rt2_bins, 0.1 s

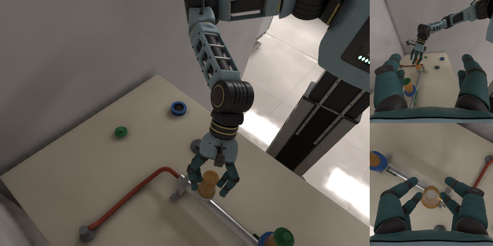R 533 -216 185, 46 19 -87, 38 -93 0, 50, tips 19 -33 131, 19 33 131, -19 25 134, -19 -26 134. L 423 92 343, -9 -99 -7, -99 10 -10, 112, tips 19 66 131, 19 -66 131, -19 -66 131, -19 66 131. Base. Camera 797 -167 753, -53 -28 -80, -55 83 8

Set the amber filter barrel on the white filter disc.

0 128 128 128 128 128 128 118 128 126 128 128 130 128 128 130 128 128 126 128 128 128 128 128 128 128 0 128 128 128 128 128 128 128 128 128 128 128 128 128 128 128
